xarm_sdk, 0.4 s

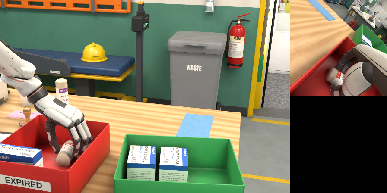R 212 520 36, 0 -1 -100, 98 20 0, 49, tips 22 31 176, 30 101 178, 6 101 177, -18 102 172, -39 102 156. Camera 721 -496 615, -23 91 -34, 97 25 2
arm.set_servo_cartesian([212.5, 520.1, 36.4, -179.9, 0.3, 101.8])
arm.set_gripper_position(304)
arm.move_thumb(21.6, 30.8, 176.4)
arm.move_index(30.1, 100.8, 177.8)
arm.move_middle(6.0, 101.0, 177.1)
arm.move_ring(-17.8, 101.7, 172.2)
arm.move_little(-38.8, 101.7, 155.6)

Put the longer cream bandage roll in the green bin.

arm.set_servo_cartesian([212.5, 520.1, 36.6, -179.9, 0.3, 101.8])
arm.set_gripper_position(348)
arm.move_thumb(21.7, 26.8, 176.4)
arm.move_index(30.1, 105.2, 177.8)
arm.move_middle(6.0, 105.0, 178.1)
arm.move_ring(-17.8, 105.8, 172.1)
arm.move_little(-38.7, 109.1, 155.4)
